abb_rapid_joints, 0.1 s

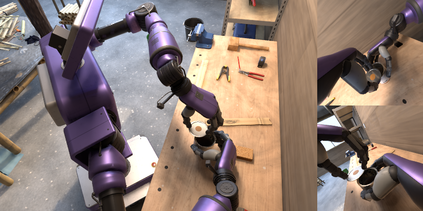R joints 102 106 -115 125 146 -36 -9, 490 -427 97, -13 86 -50, 99 14 0, 96, tips 26 19 218, 37 139 219, 7 143 219, -22 142 213, -48 156 191. L joints 110 -16 -87 93 71 -72 69, 478 -392 187, -1 0 -100, -70 72 1, 73, tips 25 -31 218, 37 -128 220, 7 -133 220, -22 -122 213, -48 -126 191. Torso joints 412. Camera 98 -839 1086, 23 58 -78, 89 -46 -8
T_ROB_R: MoveAbsJ [101.9,106.2,-115.0,125.1,146.0,-36.0,-9.1], vmax, fine, tool0;
T_ROB_R: g_MoveTo 96.2;
T_ROB_R: Set_thumb [26.0,19.0,217.7];
T_ROB_R: Set_index [36.9,139.4,219.2];
T_ROB_R: Set_middle [6.6,143.3,219.1];
T_ROB_R: Set_ring [-22.3,141.8,213.1];
T_ROB_R: Set_little [-48.3,155.7,191.3];
T_ROB_L: MoveAbsJ [109.8,-15.7,-87.0,92.7,71.1,-72.1,68.9], vmax, fine, tool0;
T_ROB_L: g_MoveTo 73.3;
T_ROB_L: Set_thumb [25.2,-30.9,217.7];
T_ROB_L: Set_index [37.1,-127.8,219.8];
T_ROB_L: Set_middle [6.8,-132.9,220.0];
T_ROB_L: Set_ring [-21.6,-122.4,212.8];
T_ROB_L: Set_little [-47.9,-126.3,190.6];
Set_torso [411.9];

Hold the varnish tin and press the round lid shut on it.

T_ROB_R: MoveAbsJ [101.3,104.1,-116.3,127.4,146.0,-32.5,-10.0], vmax, fine, tool0;
T_ROB_R: g_MoveTo 81.3;
T_ROB_R: Set_thumb [27.5,48.3,214.7];
T_ROB_R: Set_index [36.6,123.1,217.3];
T_ROB_R: Set_middle [7.0,135.0,217.9];
T_ROB_R: Set_ring [-21.9,138.1,212.8];
T_ROB_R: Set_little [-48.3,156.3,190.7];
T_ROB_L: MoveAbsJ [110.3,-15.8,-87.3,92.6,70.8,-72.6,69.5], vmax, fine, tool0;
T_ROB_L: g_MoveTo 58.5;
T_ROB_L: Set_thumb [28.1,-61.7,211.9];
T_ROB_L: Set_index [36.2,-110.3,216.4];
T_ROB_L: Set_middle [7.0,-122.2,217.6];
T_ROB_L: Set_ring [-21.6,-121.9,212.8];
T_ROB_L: Set_little [-47.9,-126.5,190.6];
